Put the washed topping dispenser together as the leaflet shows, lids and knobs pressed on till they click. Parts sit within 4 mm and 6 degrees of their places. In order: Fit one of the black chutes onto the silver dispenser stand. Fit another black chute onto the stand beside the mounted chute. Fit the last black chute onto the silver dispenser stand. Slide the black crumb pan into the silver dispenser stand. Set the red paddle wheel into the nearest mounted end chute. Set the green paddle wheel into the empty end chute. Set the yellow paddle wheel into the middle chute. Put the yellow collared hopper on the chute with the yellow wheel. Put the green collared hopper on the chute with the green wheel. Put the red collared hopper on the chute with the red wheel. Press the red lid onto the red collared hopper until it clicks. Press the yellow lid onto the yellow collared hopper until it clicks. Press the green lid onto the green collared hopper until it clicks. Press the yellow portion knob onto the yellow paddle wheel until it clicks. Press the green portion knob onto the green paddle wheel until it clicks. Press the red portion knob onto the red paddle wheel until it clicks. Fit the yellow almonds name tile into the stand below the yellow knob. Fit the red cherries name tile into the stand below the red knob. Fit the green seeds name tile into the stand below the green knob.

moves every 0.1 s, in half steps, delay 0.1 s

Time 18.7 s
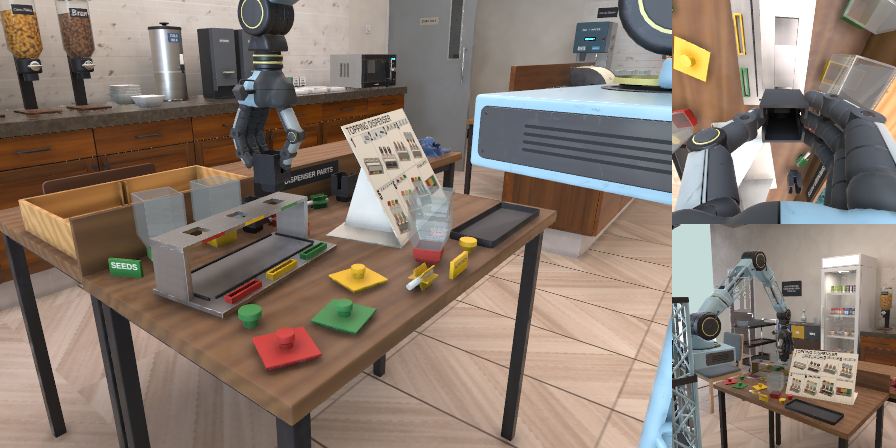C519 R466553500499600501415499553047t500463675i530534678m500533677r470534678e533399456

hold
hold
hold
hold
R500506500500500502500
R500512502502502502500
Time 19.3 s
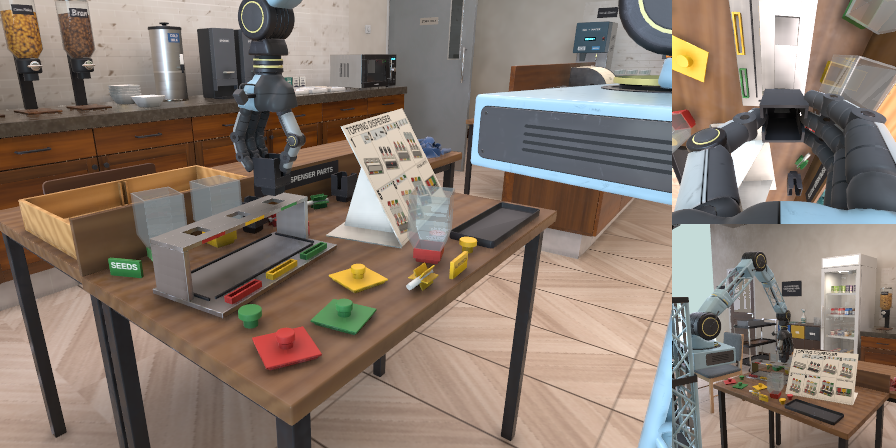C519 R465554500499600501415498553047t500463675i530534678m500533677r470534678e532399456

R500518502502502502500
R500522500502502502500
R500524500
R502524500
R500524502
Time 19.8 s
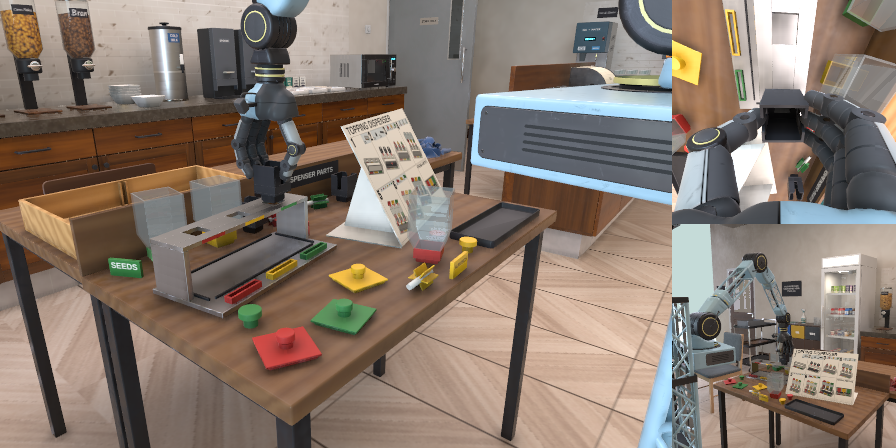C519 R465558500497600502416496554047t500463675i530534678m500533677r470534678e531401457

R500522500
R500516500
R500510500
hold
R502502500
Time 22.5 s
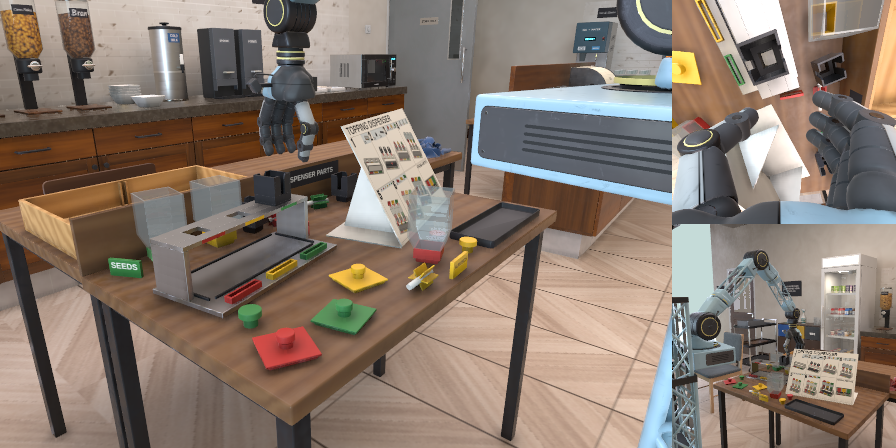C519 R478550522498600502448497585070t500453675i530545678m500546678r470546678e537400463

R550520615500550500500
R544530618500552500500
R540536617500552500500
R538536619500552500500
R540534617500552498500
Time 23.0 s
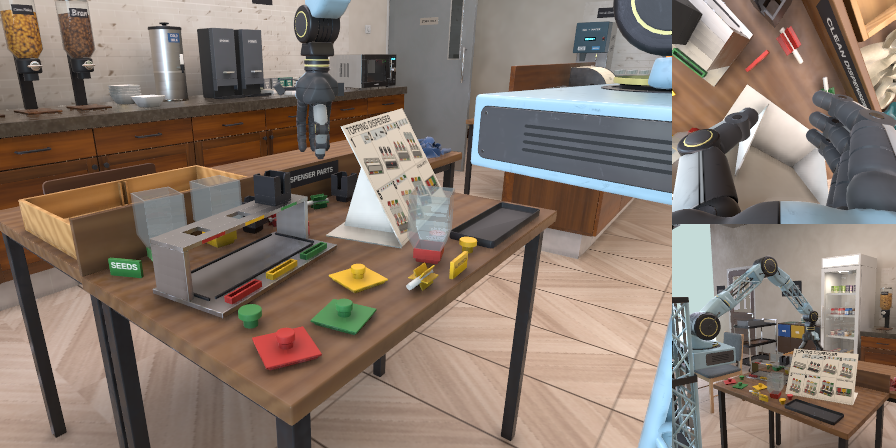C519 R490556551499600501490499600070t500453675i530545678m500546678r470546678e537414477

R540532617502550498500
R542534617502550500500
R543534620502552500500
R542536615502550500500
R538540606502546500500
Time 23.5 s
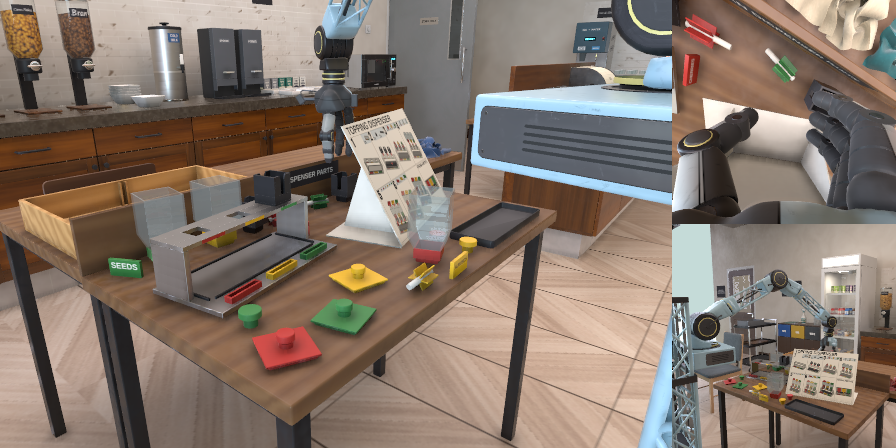C519 R500564582501600501536499593070t500453675i530545678m500546678r470546678e537435492

R531542585502538500500
R519540552502522500500
R507534519502508500500
R500528502502502500500
R500522500
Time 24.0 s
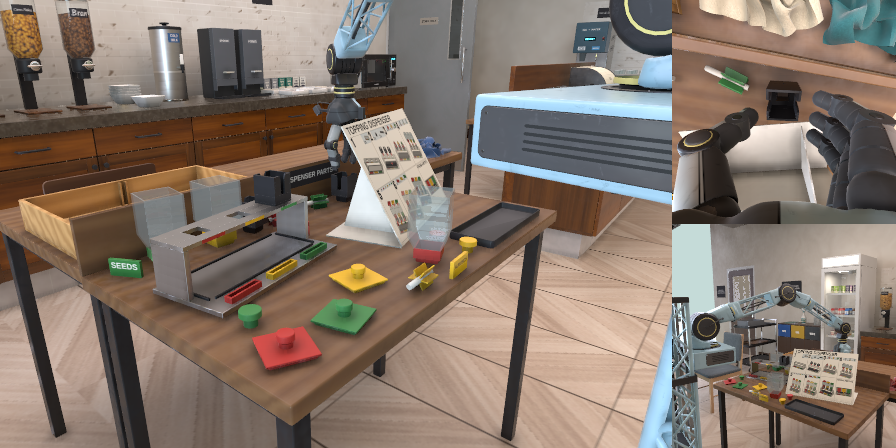C519 R506574596501600501556499583070t500453675i530545678m500546678r470546678e538450500

hold
hold
hold
hold
hold
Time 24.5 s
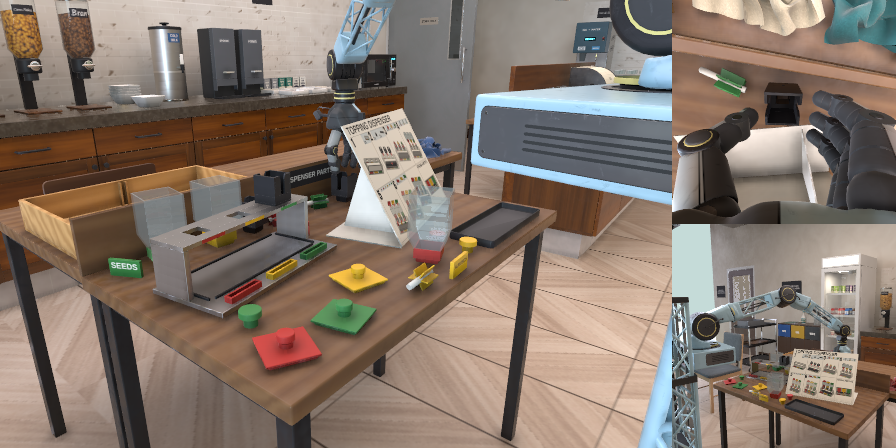C519 R506576597501600501556498583070t500453675i530545678m500546678r470546678e538451500

R500508500
R498518498
R498532498
R498536500t500502500i500498500m500499500r500498500
R500532500t500505500i500495500m500495500r500495500
R500526500t500508500i500491500m500492500r500491500
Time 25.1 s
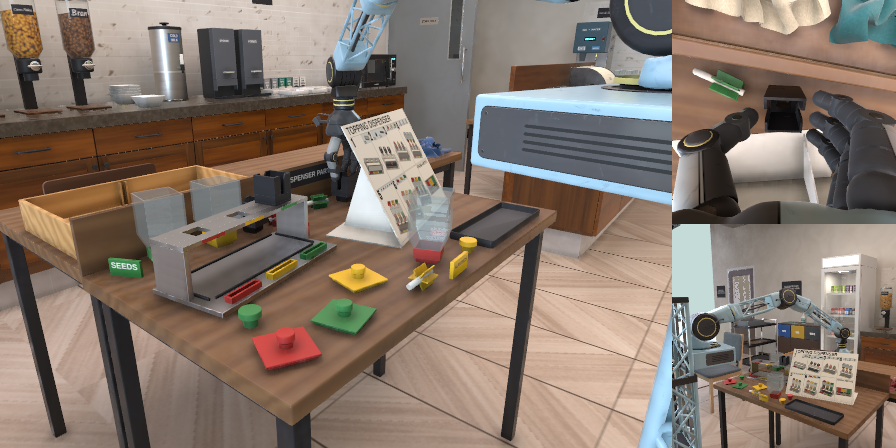C519 R505583596501600501556498583069t500453675i530545678m500545678r470545678e538456501

R500518498t500511500i500489500m500489500r500489500
R500512500t500500501i500499500m500500501r500499500
Rt500508499i500496499m500496500r500496499
Rt500519495i500491498m500491498r500491498
Rt500531490i500483496m500483496r500483496
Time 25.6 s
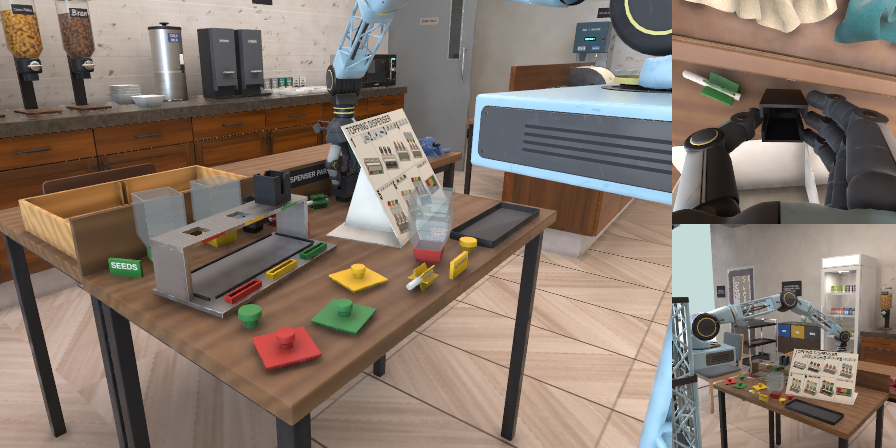C519 R505586596501600501556498583053t500461675i530537678m500537678r470537678e537458502

Rt500530490i500483496m500484496r500483496
Ri500481496m500484496r500482496
Rt500528491i500482496m500485497
R500498500t500526492m500486497r500483497
R500490500i500484496
R501482496t500525492m500487497r500484496
R497472481500494500500t500524493i500485497r500485497
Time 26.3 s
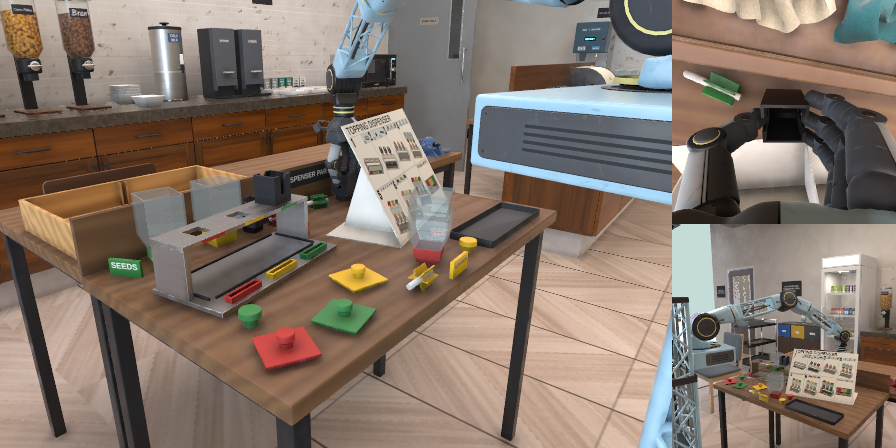C519 R505585596501600501556498583046t500465675i530535678m500534678r470535678e538456501

R493464460500486500500m500488498
R485452428500474500500t500523493
R481442403500466500500r500486497
R474438386500462500500i500486497
R472440383498460498500t500522494m500489497
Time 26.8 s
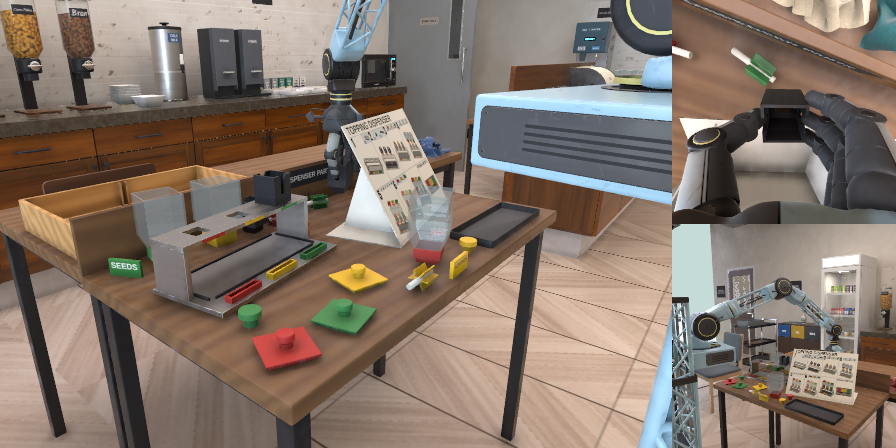C519 R502573578500600502536498593047t500464675i530535678m500534678r470535678e536433490

R468440384498458498500
R468440386498458500500
R463438388498460500500
R459438389498460500500
R452436392498460498500t500522494i500487497m500490498r500487497
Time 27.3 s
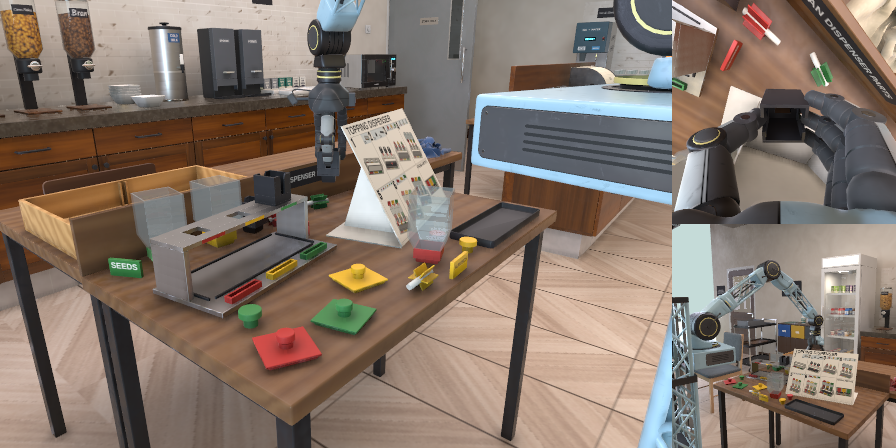C519 R493557549499600502500498600047t500464675i530535678m500534678r470535678e536410473

R448436395498462498500
R445436399498462498500t500521494
R439440398498462500500
R435442399498460500500
R433448398498460500500
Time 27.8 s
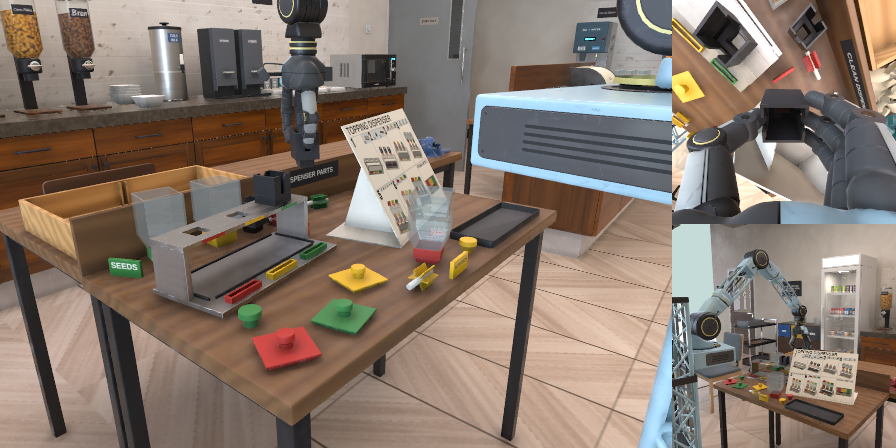C519 R478542523499600502466498594047t500464675i530535678m500534678r470535678e537396457

R431460398498458500500
R431474396498458500500
R432488394498456500500
R434504391498456500500
R438522391500456500500
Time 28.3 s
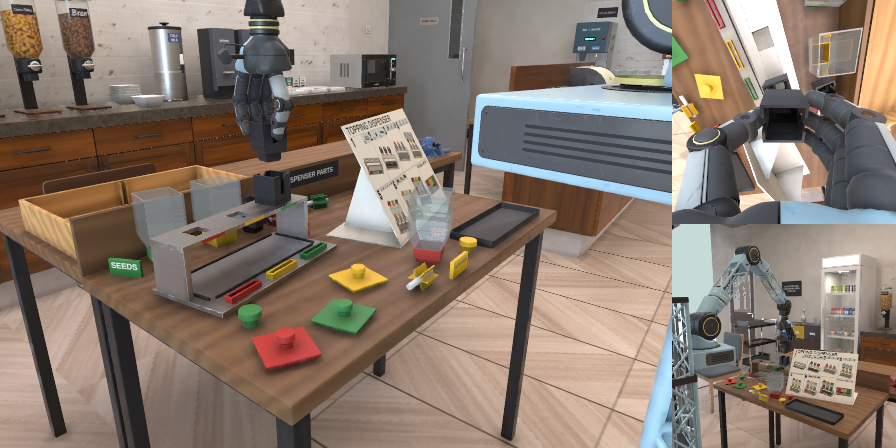C519 R461536496499600501433499575047t500464675i530535678m500534678r470535678e534392446

R445536399500458500500
R456548417500464500500
R470552440500474502500
R484550467500486502500
R495544485498494502500
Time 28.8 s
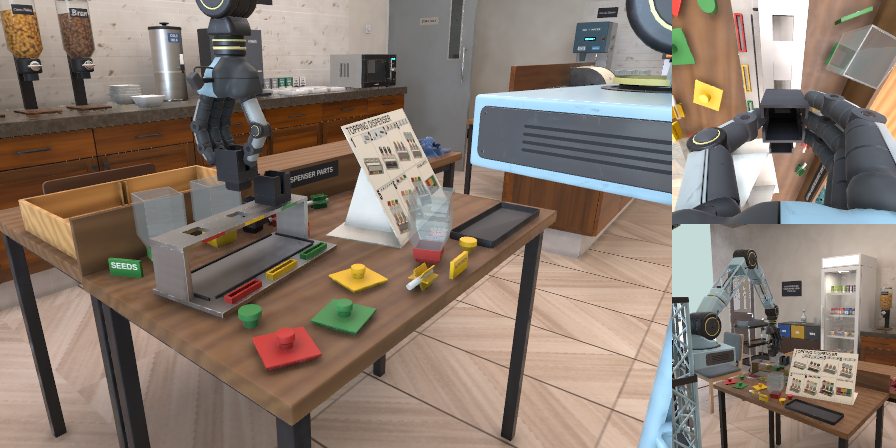C519 R451548477499600501416498554047t500464675i530535678m500534678r470535678e526396442

R498534498
R502526500500500500500
hold
R500504498
hold
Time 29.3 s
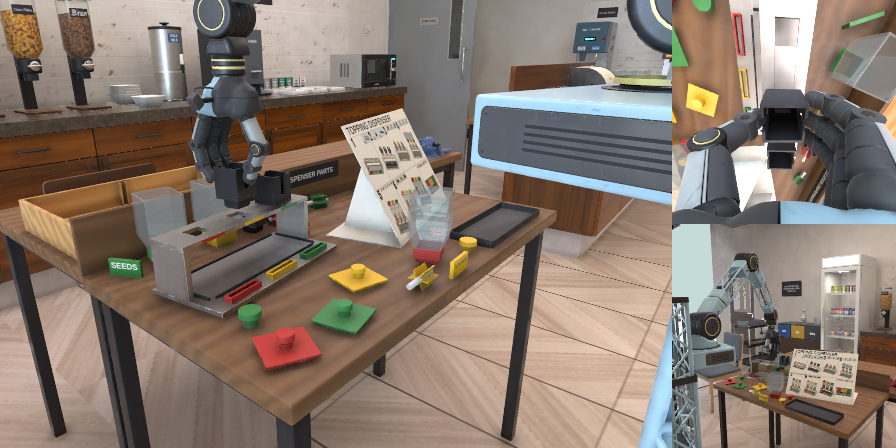C519 R451553476499600501415498553047t500464675i530535678m500534678r470535678e523399444

hold
hold
R502504502
R502510502500502502500
R502518502502502502500
R502522502502502502500
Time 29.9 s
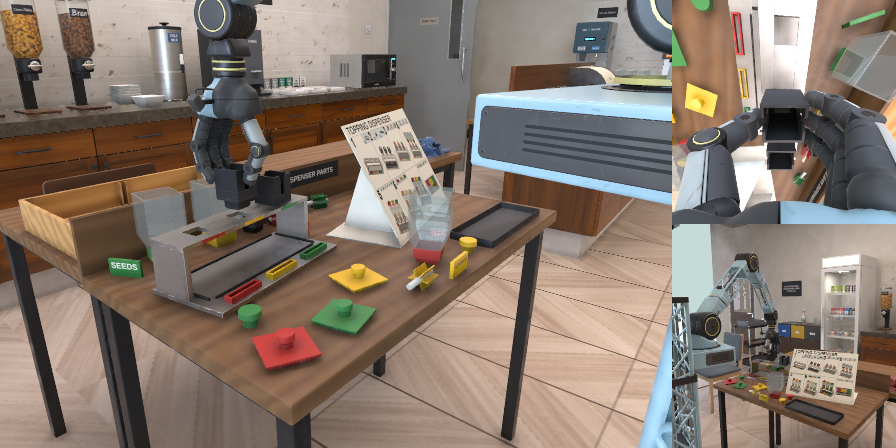C519 R451555477498600501416498554047t500464675i530535678m500534678r470535678e523400444

R502524500
R502524500
R500524500
R500522500
R500518500
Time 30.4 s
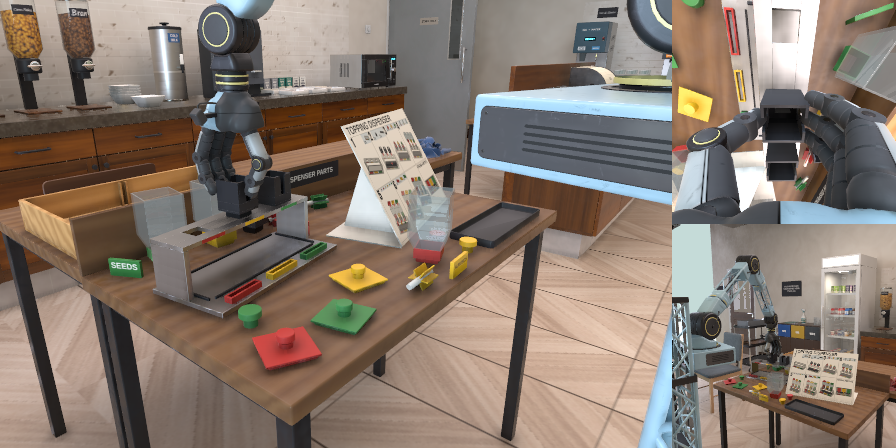C519 R451561477497600502416497554047t500464675i530535678m500534678r470535678e520403445

R502512500
R500504500
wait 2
Rt500511498i500493499m500495499r500493499
R500500500t500500501i500499500m500499500r500499500
Rt500499500i500501500m500501500r500501500
R500500500
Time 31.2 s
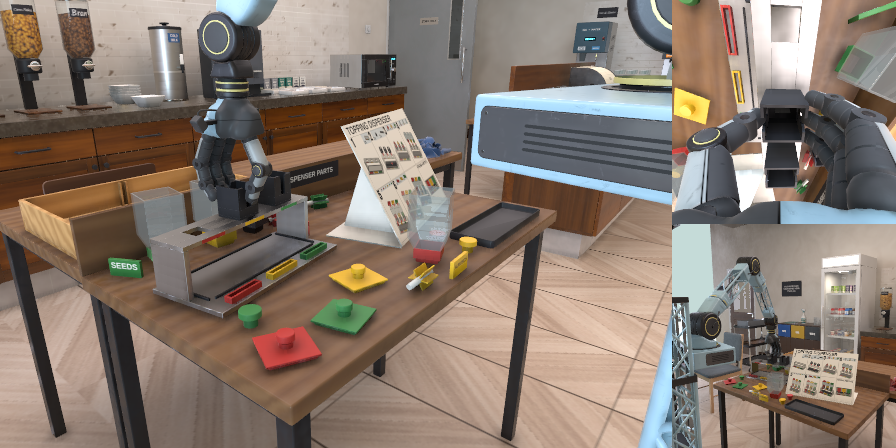C519 R451563477497600502416497554049t500462676i530536678m500535678r470536678e520404446

Rt500500499i500501500m500501500r500501500
Rt500499500i500501500m500501500r500501500
Rt500495500i500505500m500506500r500505500
Rt500492500i500507500m500509500r500508500
R500494500t500492500m500507500r500506500
R500488500t500496500i500503500r500503500
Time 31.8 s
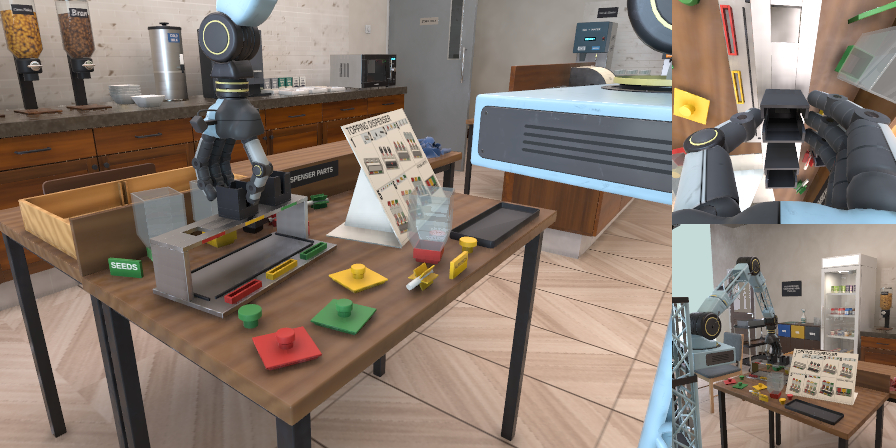C519 R451563477497600502416497554061t500457675i530542678m500542678r470542678e520404446

R502474500m500501500
R502458500
R501448504500508502500t500503501i500497500m500496500r500496500
R502450513502522502500t500507501i500493500m500493500r500493500
R505458531503538505500t500510500i500490500m500490500r500490500
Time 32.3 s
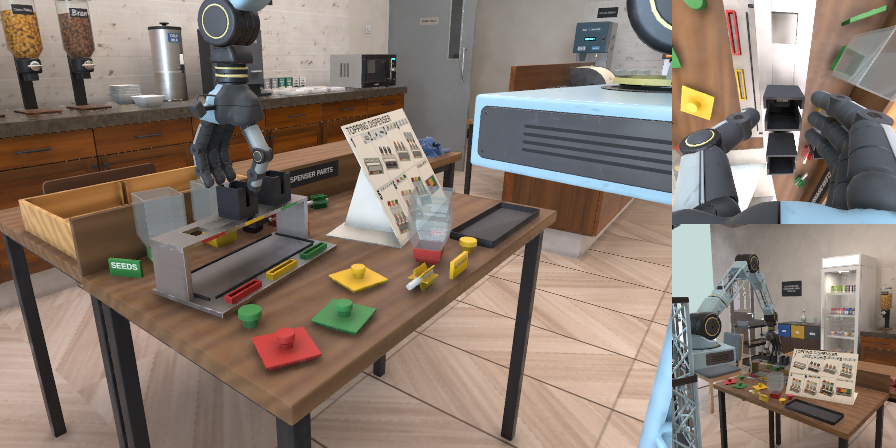C519 R451554477496600502418496557063t500456676i530542678m500542678r470542678e524398443

R504462556505550507500t500511500i500488500m500489500r500489500
R506468578505556507500t500512500i500488500m500488500r500488500
R507476597504556509500t500512500i500488500m500488500r500488500
R504490604504556509500t500505500i500498500m500498500r500497500
R501502608506556511500t500508498i500496499m500496499r500495499
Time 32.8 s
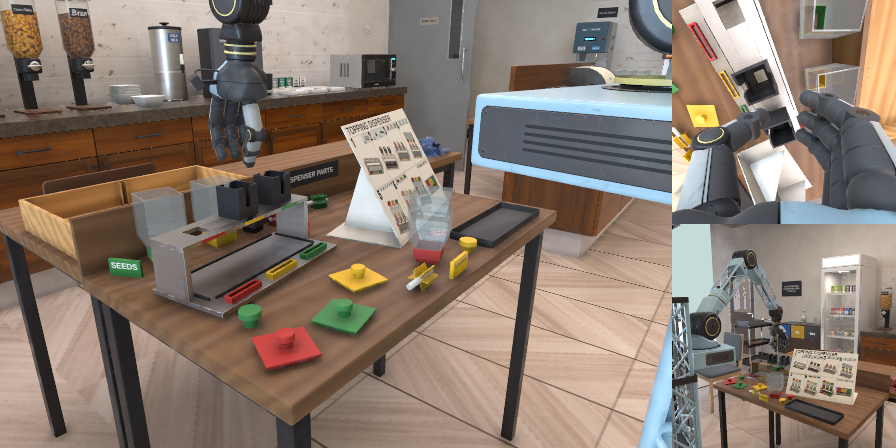C519 R452546495492599508452489587031t500471676i530525678m500526678r470526678e525397443

R497514605504556511500t500501500i500498500m500498500r500498500
R497526605504554513500t500504500i500495500m500495500r500495500
R496536601503554515500t500503500m500496500
R496542591503556515500t500511496i500495498m500495498r500494498
R498548577503558517500t500501500i500499500m500499500r500499500
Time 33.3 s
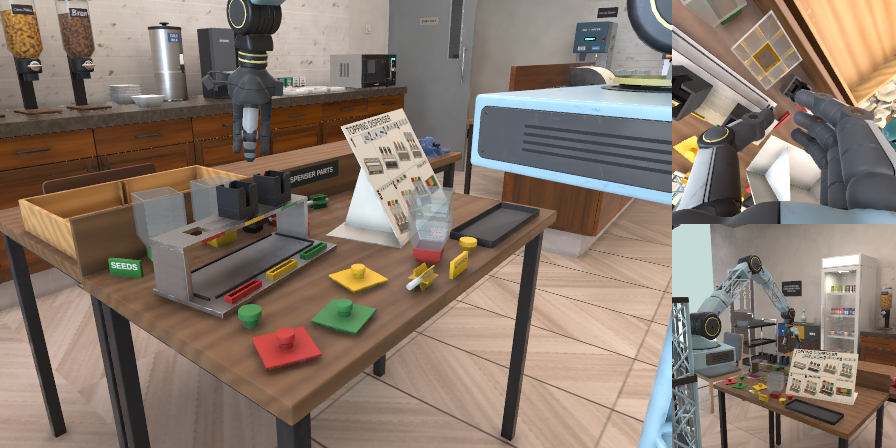C519 R452552522488598515500484599023t500476675i530521678m500522678r470521678e519407450

R497554562503556517500t500501500i500499500m500499500r500499500
R499560549503552517500t500506498i500496499m500496499r500496499
R500564533501544514500t500498501i500501500m500501500r500500501
R501564516502530511500t500504499i500498499m500498499r500497499
R503562507501514506500t500496502i500502501m500502501r500503501
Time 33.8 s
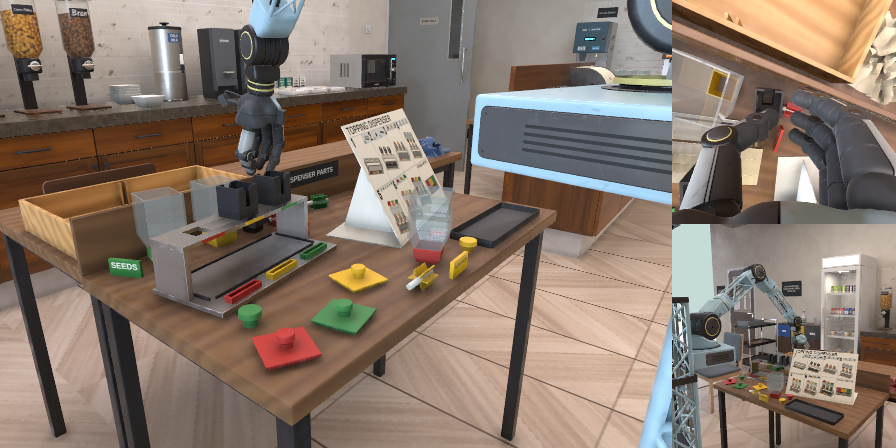C519 R451566535484596523545487588015t500481674i530519677m500519677r470518678e512419454

R502552500
R500536500
R500518500
R500506500
R500500500
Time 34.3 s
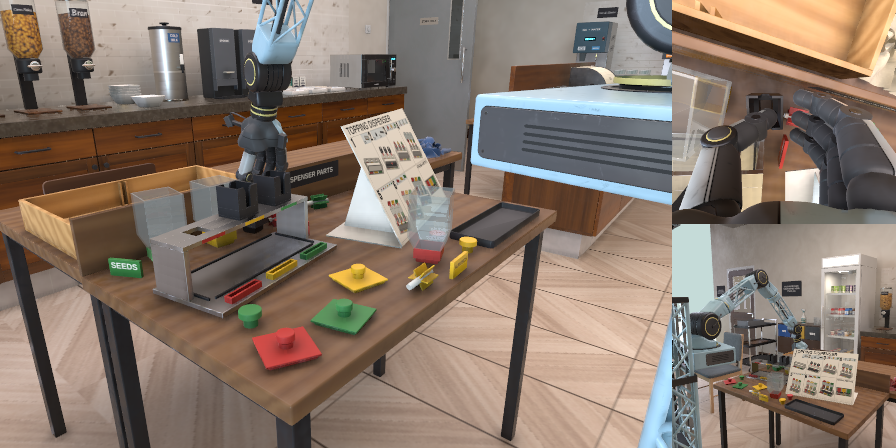C519 R451576536483596524548487587019t500478675i530520678m500520678r470520678e510424457

hold
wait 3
R500512500
R500524500t500501500i500499500m500499500r500498500
R500536500502502500500t500504500i500496500m500496500r500495500
R500540500
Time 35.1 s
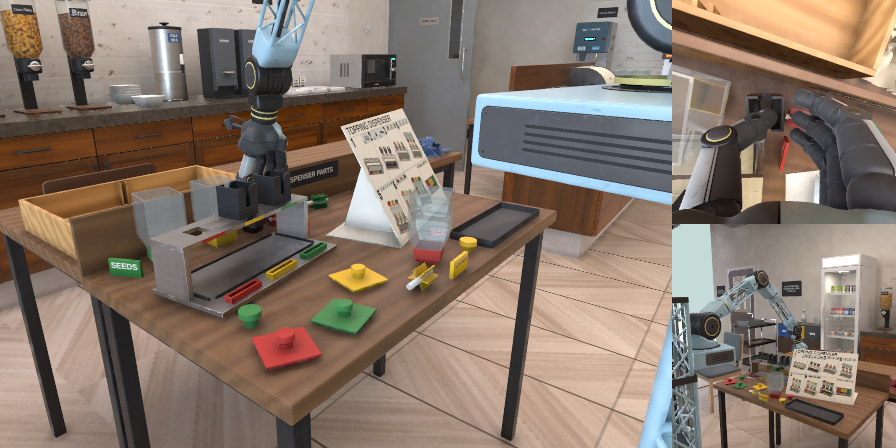C519 R451579536483596524548487587019t500478676i530520678m500520678r470520678e509427458

R500534498t500504500i500496500m500496500r500495500
R500522500t500504500i500496500m500496500r500495500
R502510500t500504500i500496500m500496500r500495500
Rt500504500i500496500m500496500r500495500
Rt500504500i500495500m500496500r500495500
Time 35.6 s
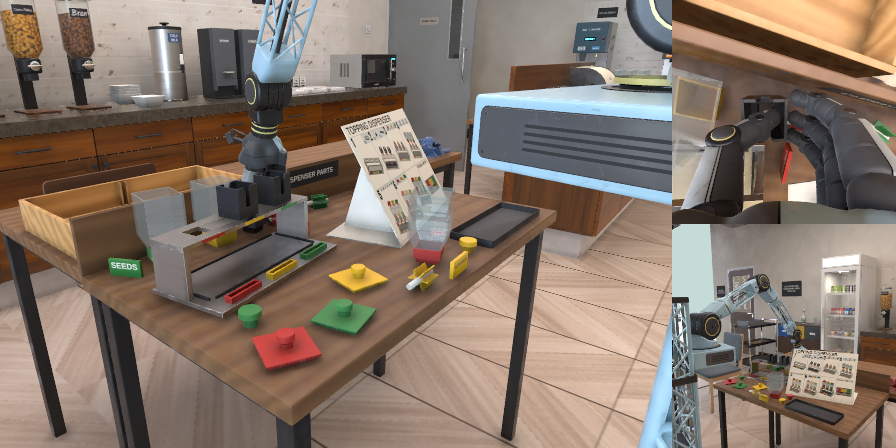C519 R451585536483595525549486586007t500484675i530514678m500514678r470512678e507430459

Rt500504500m500496500r500495499
Rt500499500i500495500m500495500
Ri500501500m500495500r500499500
R500498500t500511496i500495498m500496498r500494498
R500492500t500523489i500490495m500492496r500489495
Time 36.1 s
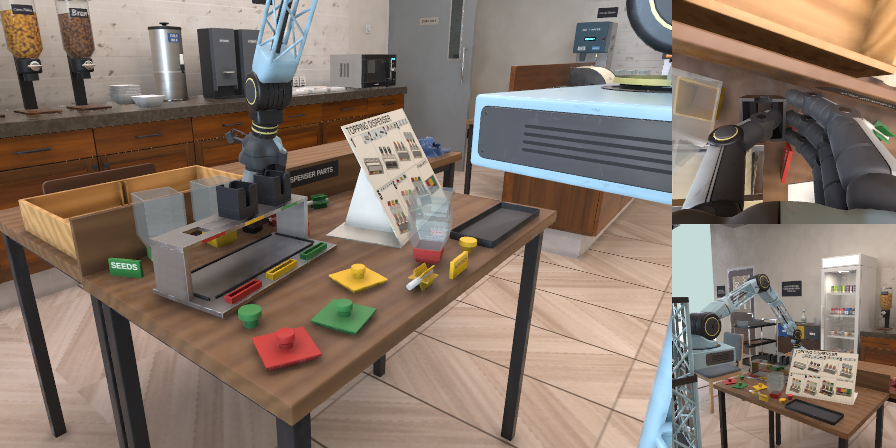C519 R451585536483595525549486586002t500484676i530510678m500509678r470509678e507430459

R500482500t500531483i500484493m500487493r500484492
R500464500
R500450500t500528484i500483492m500486493
R500438500
R502434500
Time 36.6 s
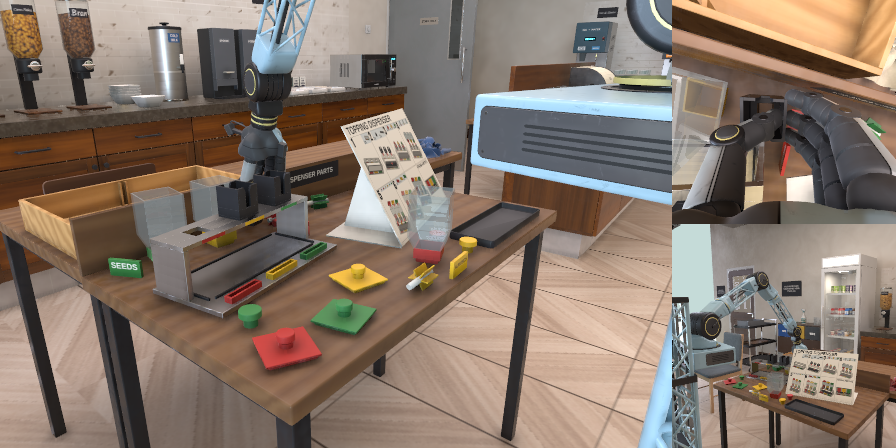C519 R451577536483595525549486586000t500488675i530510678m500509677r470507678e509424456

R501422496
R501410492
R500396476500502498500
R503390460
R500398433500504498500
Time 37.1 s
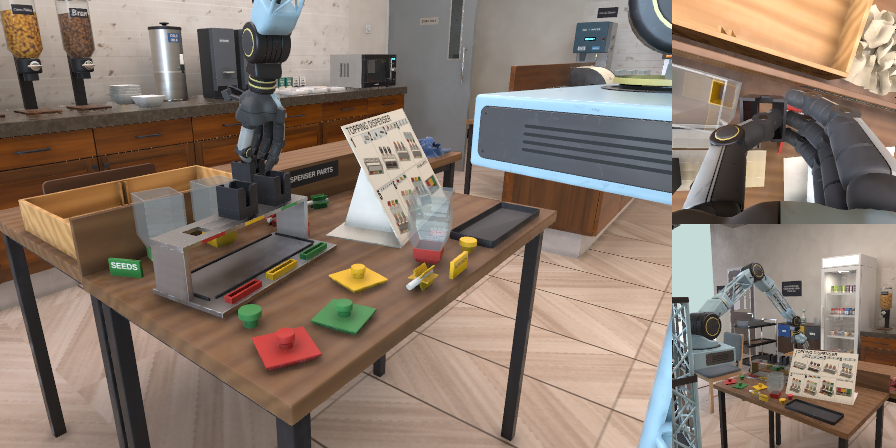C519 R451555533484595525549486586000t500488675i530510678m500509677r470507678e515409445

R502414413500504498500
R497434394501504496500
R491448381501504496500
R484464373502504498500
R478474372502504498500
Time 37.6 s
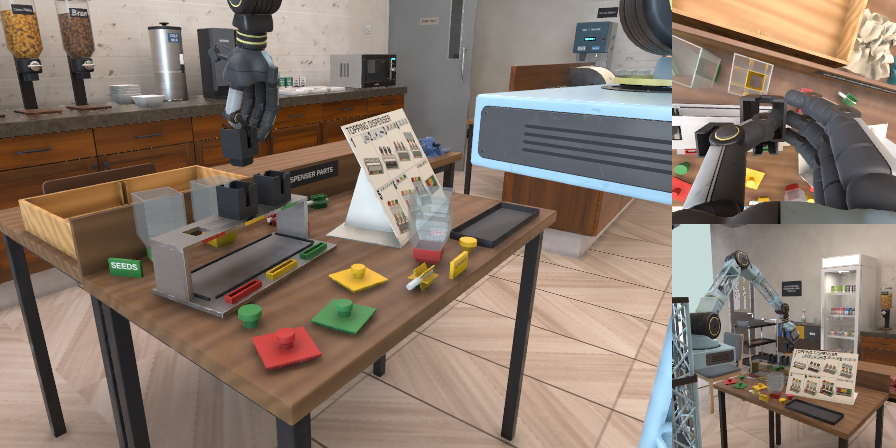C519 R450536508485595527552485584000t500488675i530510678m500509677r470507678e519394421

R472488373500506498500
R468502372501506496500
R468520372
R472536373502504498500
R478550386
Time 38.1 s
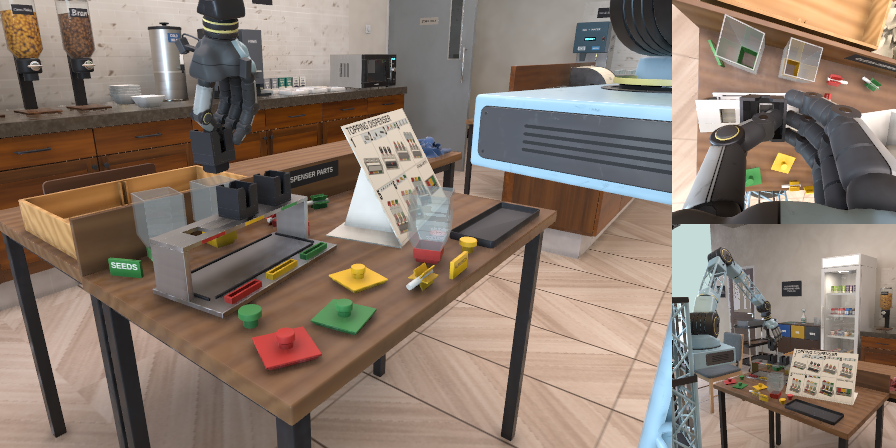C519 R444535479487595529555483582000t500488675i530510678m500509677r470507678e517393401

R485560404500502498500
R491556437
R495548469
R499536492
R500528498
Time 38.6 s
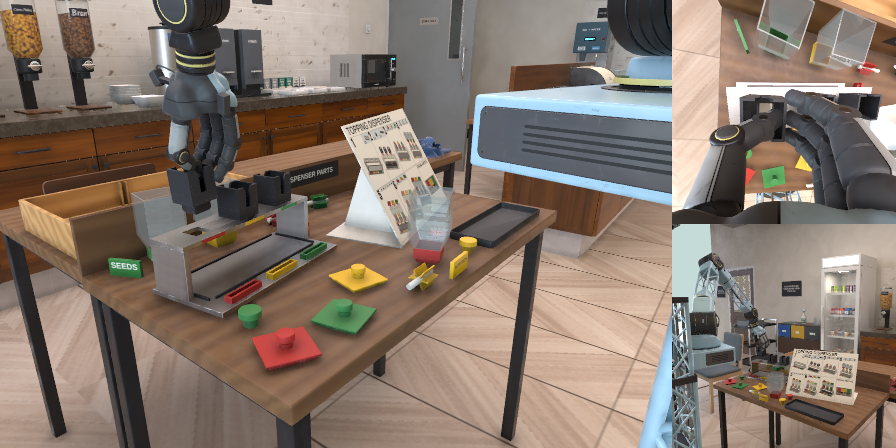C519 R440549458489595530556481581000t500488675i530510678m500509677r470507678e510401386

R502516500
hold
hold
hold
hold
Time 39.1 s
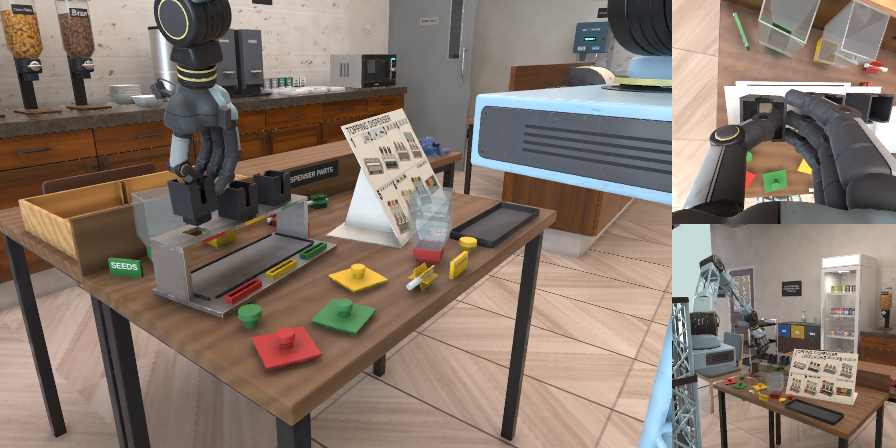C519 R440552458489595529556482581000t500488675i530510678m500509677r470507678e509402387

R500506502497498504500
R502512502495494505500
R503518505493494505500
R501520504493494505500
R500522502
R500522500498498502500
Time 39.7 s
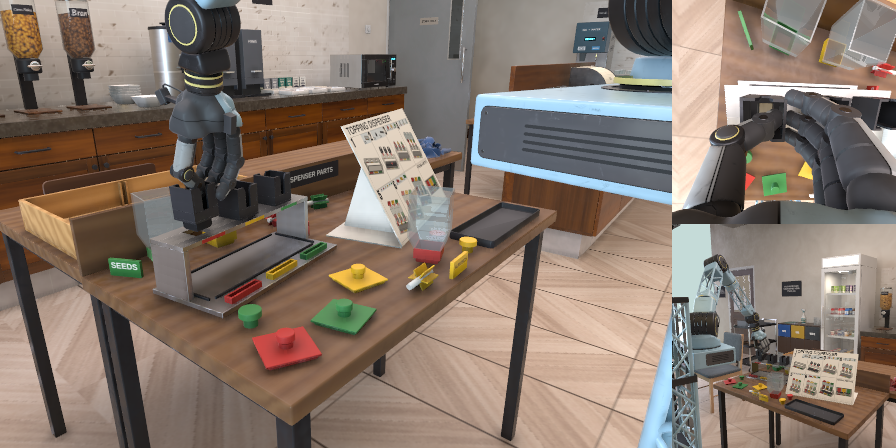C519 R440557459484596525553487584000t500488675i530510678m500509677r470507678e509401396

R500522498
R500522500
R502518500
R500510500
hold
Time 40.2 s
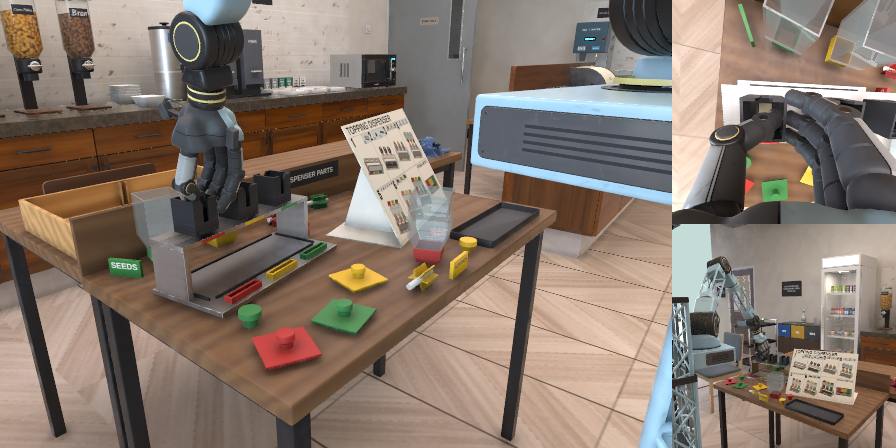C519 R440562459484596524553487584000t500488675i530510677m500509677r470508678e507404398

hold
Rt500514494i500492497m500493497r500492497
Rt500499500i500499500m500499500r500499500
Ri500501500m500501500r500501500
R500500500
R500500500t500500499i500501500m500501500r500501500
Rt500499500i500501500m500501500
Rt500495500i500505500m500505500r500505500
Rt500493500i500507500m500507500r500511499
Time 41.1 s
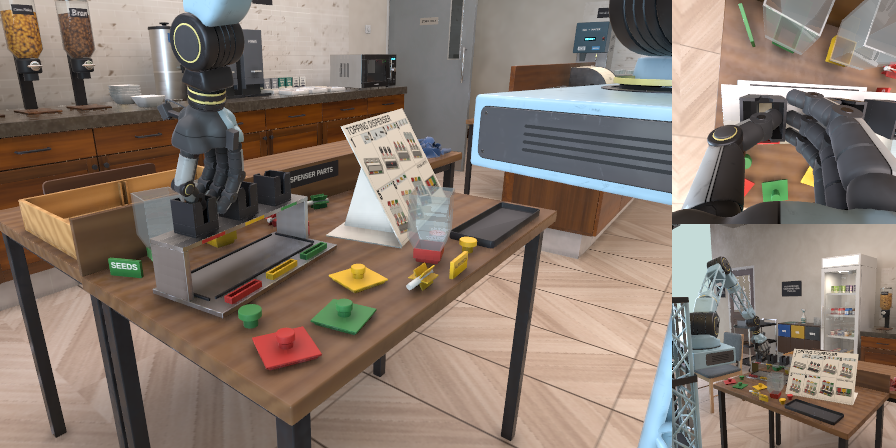C519 R440562459484596524553488584003t500485675i530512678m500511678r470510678e507404398

Rt500493500r500509500
Rt500497500r500505500
R502494500m500502500
R500486500
R500472500
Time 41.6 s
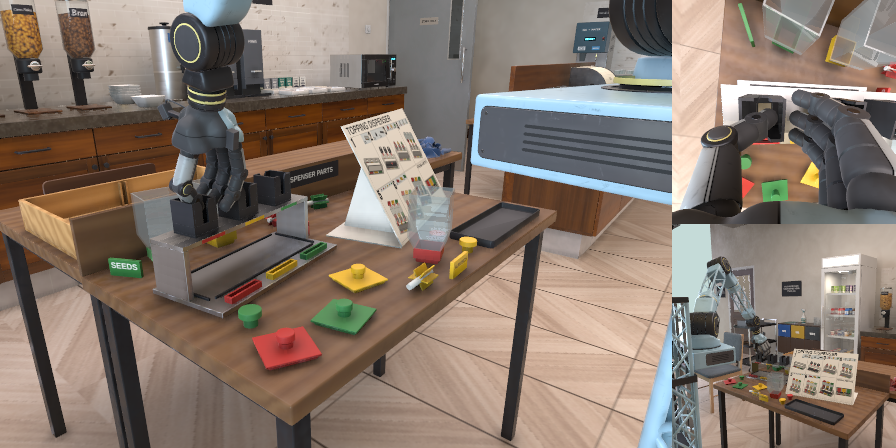C519 R440561459484596524553488584016t500479675i530519678m500518678r470518678e507403397

R500458500
R513452504500496500500t500496500i500504500m500504500r500504500
R535454510500492498500
R565464520501484494500
R594470529501476492500
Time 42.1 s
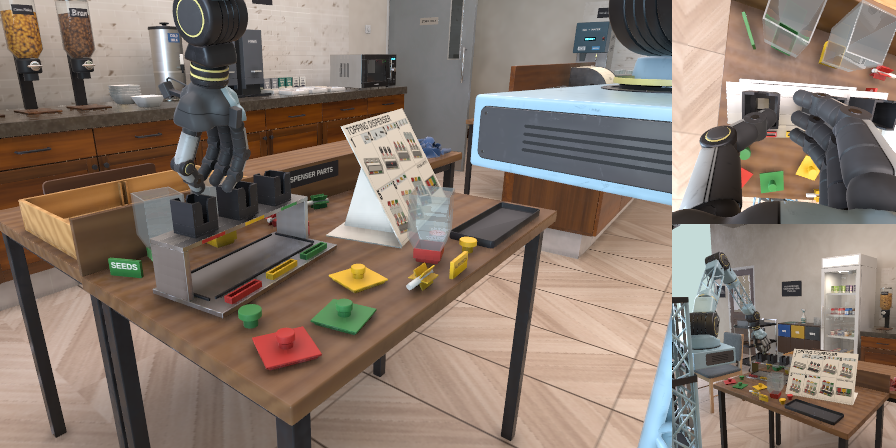C519 R443552459483596524550487586021t500477675i530521678m500521678r470521678e513397397

R613474537501470492500
R618478542502466490500
R614484543502466490500
R604490543502468490500
R597496546500468490500
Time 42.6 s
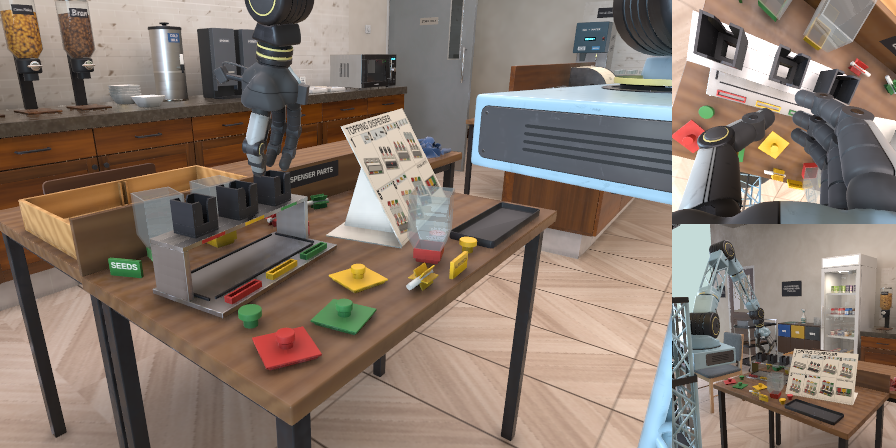C519 R472546469484596521523483596024t500475675i530522678m500522678r470522678e534382414

R591500547500468490500
R587504548499470492500e549484558
R588506551501468492500e543490553
R592510555501466492500e541492556
R595514560502464490500e540496562
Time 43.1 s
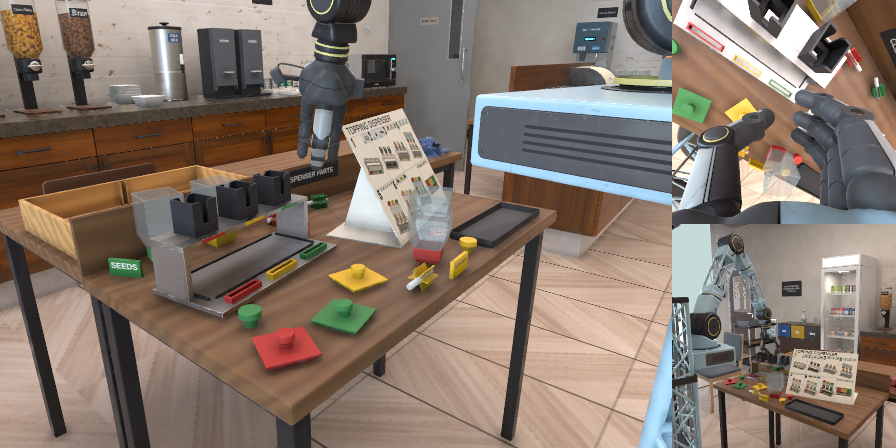C519 R496546481486597518493481598024t500475675i530522678m500522678r470522678e546378429

R595518562501466492500e539502564
R595520558501466492500e542504562
R595522558501468492500e540508562
R596524556499468494500e541510564
R600526557499470494500e543512565
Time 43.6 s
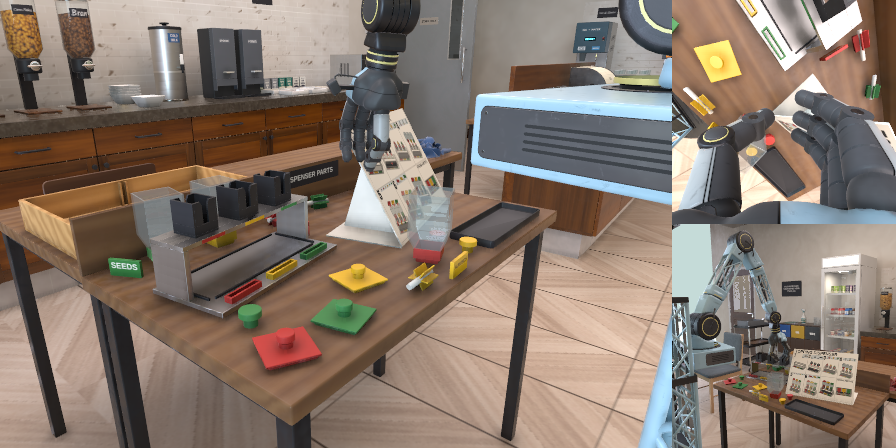C519 R520551496487598515464482591024t500475675i530522678m500522678r470522678e557379446

R606528556501472494500e547514565
R610530554501474494500e551516566
R609532548501476496500e553518565
R612532547501476496500e556518563
R620532544501478496500e560520562
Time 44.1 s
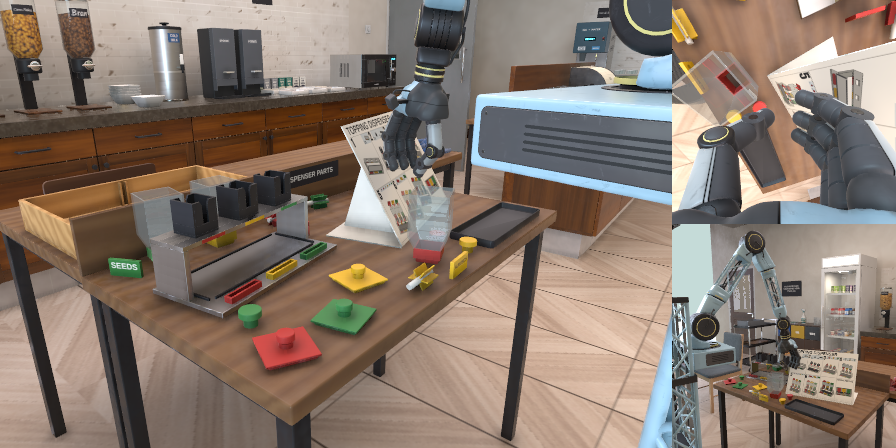C519 R543558508488599512445484582024t500475675i530522678m500522678r470522678e567382459

R624534543501480496500e564524560
R625536539501484496500e563526556
R625536537501484496500e557530553
R626536535501486496500e556530551
R620536532500488498500e564532550
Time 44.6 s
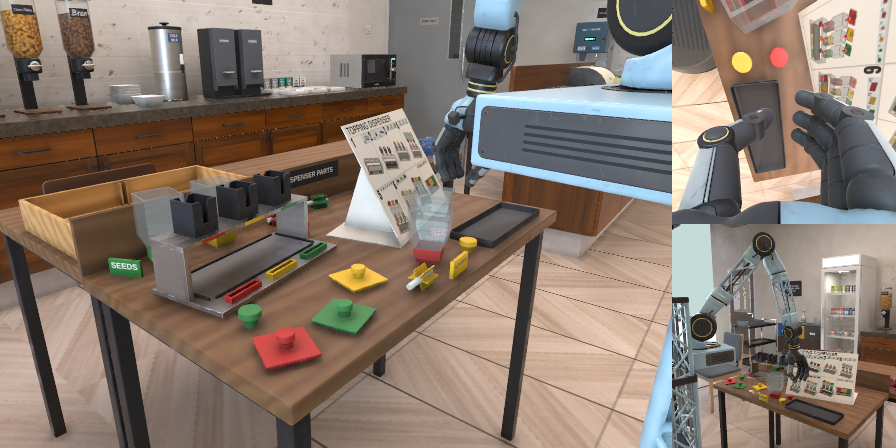C519 R578568519489599510431485571024t500475675i530522678m500522678r470522678e586390477

R615536527500490498500
R615538527500492498500
R615542527500492498500
R590540518500494498500
R555532512
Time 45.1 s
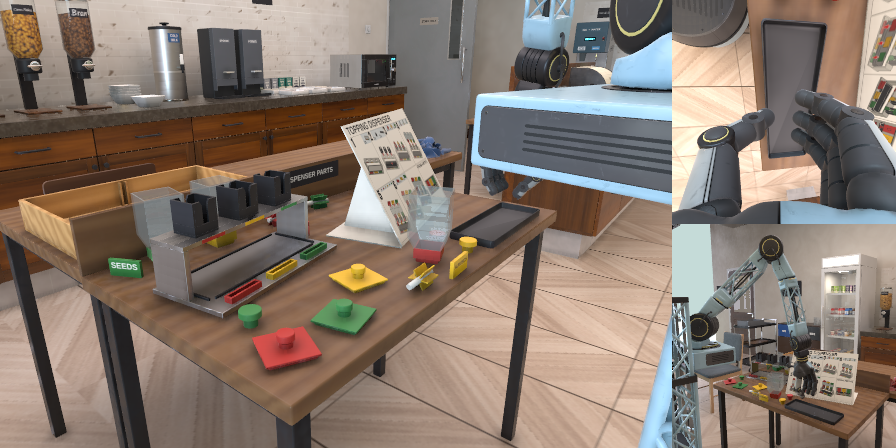C519 R607578526489599508425486565024t500475675i530522678m500522678r470522678e607399488

R524524504
R508520501
R500514500
hold
hold
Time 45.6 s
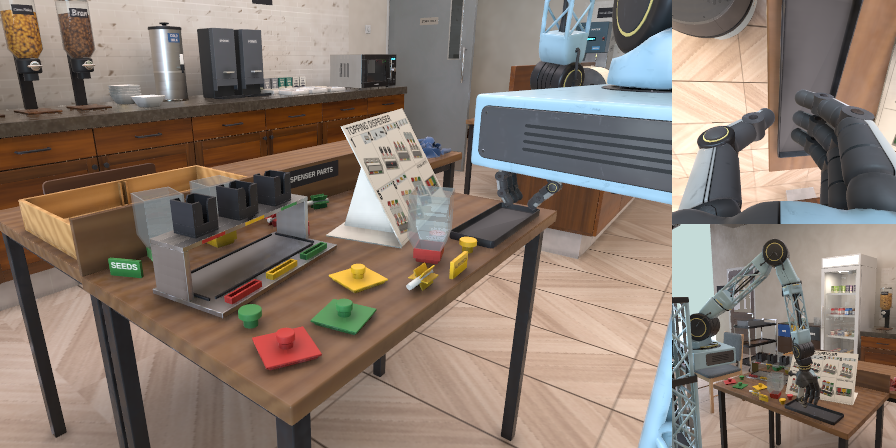C519 R612583527489599509425486564024t500475675i530522678m500522678r470522678e613403491

hold
hold
R498510500
R496522497
R494536497
R494542499
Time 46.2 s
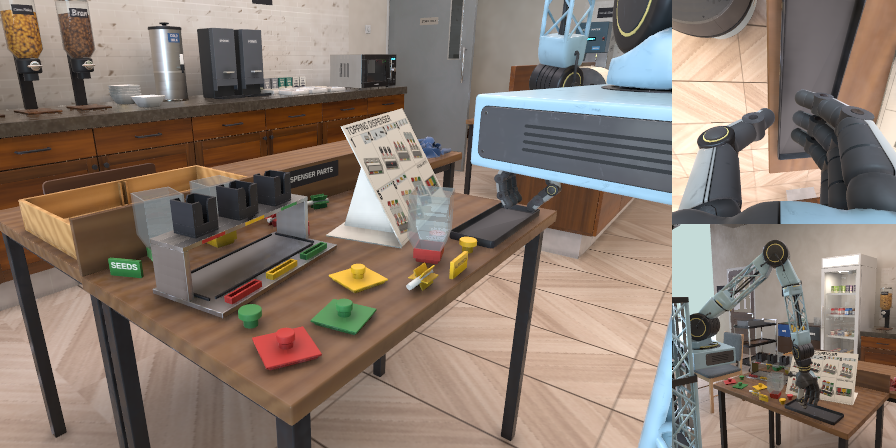C519 R612586527489599509424486564024t500475675i530522678m500522678r470522678e616406493

R496546499
R498544500t500501500i500498500m500499500r500499500
R500538500t500504500i500495500m500495500r500495500
R500530500
R500520500t500504500i500495500m500495500r500495500
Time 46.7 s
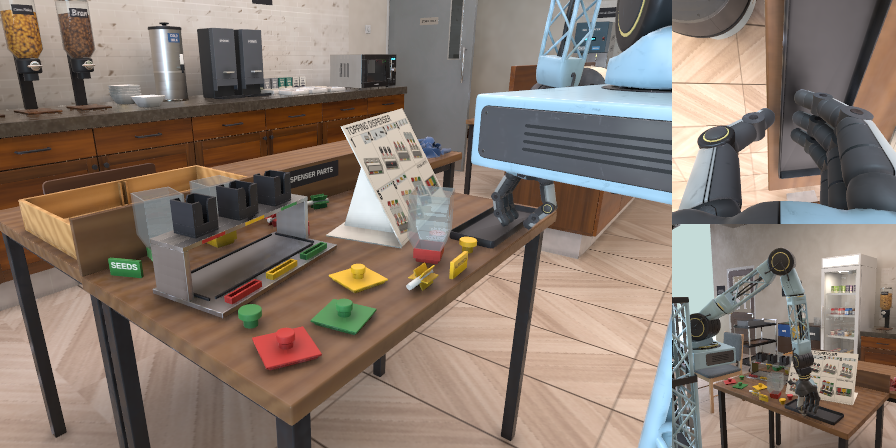C519 R611596527490599508425487564022t500476675i530521678m500521678r470521678e624414498

R500512500t500504500i500495500m500495500r500495500
R498510502i500495500m500495500r500495500
R498510502t500502501i500495500m500495500r500495500
Rt500502501i500495500m500495500r500495500
Rt500503501i500495500m500495500r500495500
